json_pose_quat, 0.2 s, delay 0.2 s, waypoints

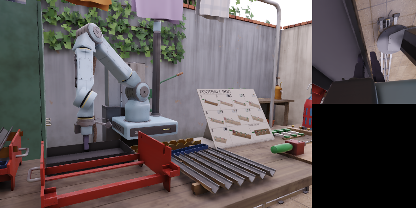R 335 -340 29, 0 0 -100, -100 0 0, 14. Camera 1198 -473 295, -88 46 -10, 46 89 2
{"arm": {"position": [0.335, -0.340, 0.029], "rotation": [0.000, 0.707, -0.707, 0.001], "gripper": 0.014}}

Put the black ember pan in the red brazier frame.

{"arm": {"rotation": [0.000, 0.709, -0.705, 0.001], "gripper": 0.000}}
